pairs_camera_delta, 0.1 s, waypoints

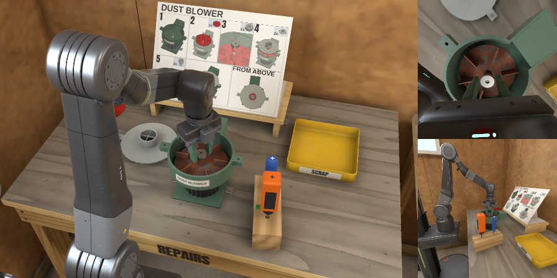R -21 39 1187, 3 71 70, 80 -43 41, 38. Base. Camera 997, -3 -71 -70

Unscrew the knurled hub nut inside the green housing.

position x=+0 y=+0 z=+0 rotation rx=+1.2 ry=+36.3 rz=+35.9 | base forward=+0 left=+0 turn_left=+0.0
